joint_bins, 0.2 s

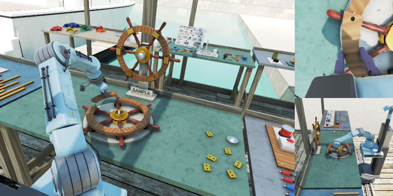R joints -51 53 -40 78 5 54 33, 646 270 102, 30 -17 -94, -52 -85 -1, 35. Torso joints 525. Base. Camera -251 -288 651, 84 26 -48, 34 -94 8

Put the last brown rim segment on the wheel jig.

131 128 131 127 130 130 127 1 128 128 128 128
